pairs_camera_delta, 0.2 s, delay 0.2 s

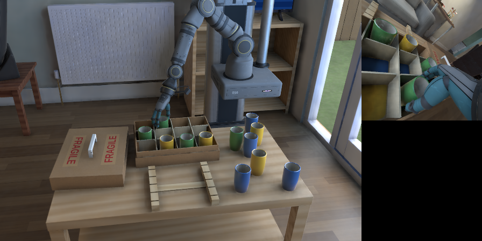R -80 3 1451, 0 87 50, -59 40 -70, 65, tips 13 1 105, 18 78 106, 3 78 106. Base. Camera 1256, 0 -87 -49

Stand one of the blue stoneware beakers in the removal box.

position x=+6 y=-28 z=-21 rotation rx=+0.0 ry=-0.4 rz=-0.3 grip=+1 thumb thumb_x=+0 thumb_y=-1 thumb_z=+0 index index_x=+0 index_y=+1 index_z=+0 middle middle_x=+0 middle_y=+1 middle_z=+0 | base forward=+0 left=+0 turn_left=+0.0
